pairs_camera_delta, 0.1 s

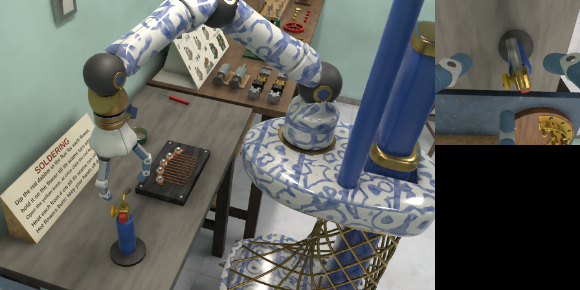R -211 73 898, -5 78 62, 71 47 -53, 78, tips 0 -47 147, 41 24 147, -41 23 147. Base. Camera 821, 6 -79 -61

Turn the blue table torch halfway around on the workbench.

position x=+8 y=+14 z=-27 rotation rx=-0.2 ry=-2.7 rz=-1.7 grip=+1 thumb thumb_x=+0 thumb_y=+0 thumb_z=+0 index index_x=+0 index_y=+0 index_z=+0 middle middle_x=+0 middle_y=+0 middle_z=+0
